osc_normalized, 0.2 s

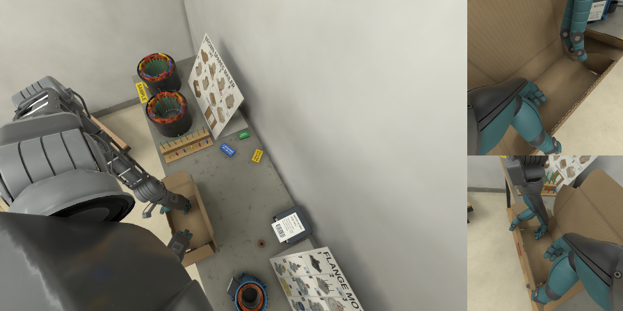R -15 127 121, -31 -4 -95, 81 52 -28, 69, tips 15 8 125, 21 92 126, 4 93 126, -13 92 122. L 28 265 35, -41 -2 -91, -80 49 35, 81, tips 15 1 124, 22 -94 125, 4 -94 125, -12 -93 122. Base. Head 55 69. Camera 192 46 931, 21 30 -93, 82 -57 0

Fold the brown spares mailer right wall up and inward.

[-0.032, -0.162, 0.084, 0.057, -0.156, 0.171, -0.08, 0.001, 0.068, 0.004, -0.001, -0.065, 0.000, -0.003, -0.046, 0.002, 0.000, -0.048, 0.000, 0.000, 0.000, 0.000, 0.000, 0.000, 0.000, -0.72, 0.000, 0.000, 0.000, 0.000, 0.000, 0.000, 0.003, -0.008, -0.001, -0.002, -0.009, 0.000, 0.000, 0.000, 0.000, 0.000, 0.000]
